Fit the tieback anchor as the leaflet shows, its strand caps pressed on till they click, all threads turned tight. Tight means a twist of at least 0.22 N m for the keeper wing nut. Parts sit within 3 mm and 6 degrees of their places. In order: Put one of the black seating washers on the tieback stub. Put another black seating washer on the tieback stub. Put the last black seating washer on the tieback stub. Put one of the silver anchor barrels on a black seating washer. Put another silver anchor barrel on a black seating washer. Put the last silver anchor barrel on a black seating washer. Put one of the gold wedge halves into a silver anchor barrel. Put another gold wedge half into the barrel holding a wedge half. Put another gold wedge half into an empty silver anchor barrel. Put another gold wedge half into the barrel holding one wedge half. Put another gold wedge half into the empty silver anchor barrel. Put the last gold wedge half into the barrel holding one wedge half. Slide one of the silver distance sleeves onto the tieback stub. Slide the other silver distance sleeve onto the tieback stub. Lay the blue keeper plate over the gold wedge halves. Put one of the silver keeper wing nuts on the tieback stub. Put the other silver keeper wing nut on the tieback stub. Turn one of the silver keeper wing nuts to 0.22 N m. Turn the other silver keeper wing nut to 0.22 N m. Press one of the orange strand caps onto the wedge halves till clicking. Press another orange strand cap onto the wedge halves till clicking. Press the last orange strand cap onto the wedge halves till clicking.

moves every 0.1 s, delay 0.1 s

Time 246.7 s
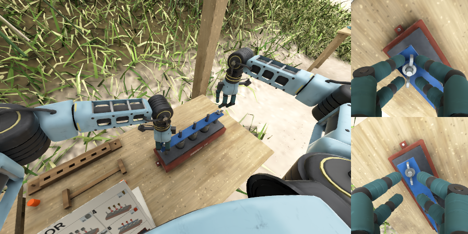C550 R558612366500600500512500401020t519481631i519518631m481518631r481482631e603556304 L487627318500600500505500600009t518513631i519488631m481487631r481515631e424550280

Lt500494500i500506500m500506500r500495500
Lt500498500i500506500m500501500r500495500
Lt500500499m500500499r500495500
Li500501499r500495500
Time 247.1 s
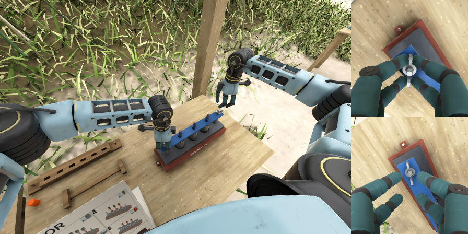C550 R558612366500600500512500401020t519481631i519518631m481518631r481482631e603556304 L487627318500600500505500600002t518510632i519492632m481489632r481509631e424550280

Lt500497499i500504498m500503499r500499499
Lt500487495i500518491m500518492r500485492
Lt500478489i500532480m500531482r500472482
Lt500474484i500539470m500537473r500465473
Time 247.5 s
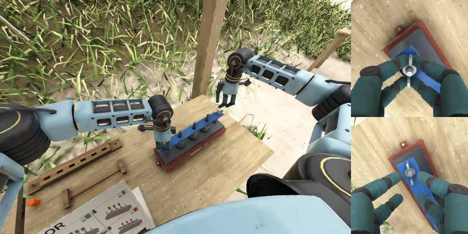C550 R558612366500600500512500401020t519481631i519518631m481518631r481482631e603556304 L487627318500600499505500600000t518508631i519494631m481492631r481506630e424550280

L499499499501511500500i500538470r500466474
L499499499501531500500
L499499499500549500500
L499499499500559500500
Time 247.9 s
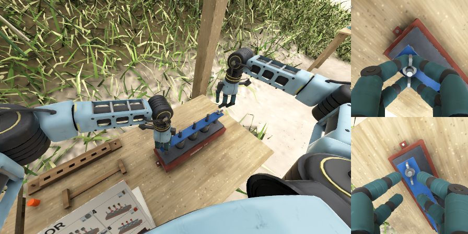C550 R558612366500600500512500401020t519481631i519518631m481518631r481482631e603556304 L487627318500600500533500594000t518508630i519494631m481492630r481506630e424551280

L500499499500551500500
L500499500500532500500
hold
hold
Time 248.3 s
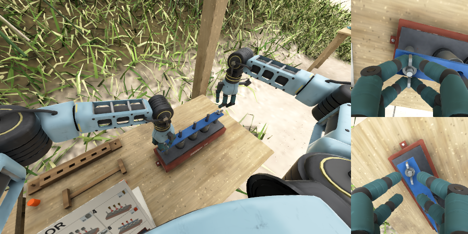C550 R558612366500600500512500401020t519481631i519518631m481518631r481482631e603556304 L487627318500600499571501571000t518508630i519494631m481492630r481506630e424551281

hold
hold
L500499500501516500500
L500499500501533500500
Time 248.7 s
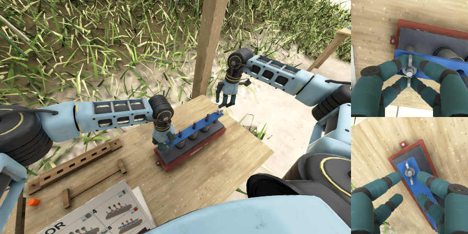C550 R558612366500600500512500401020t519481631i519518631m481518631r481482631e603556304 L487627318500600499574501567000t518508630i519494631m481492630r481506630e424551281

L500499500501545499500
L500499500500546499500
L500499500500533499500
L500499500500518500500
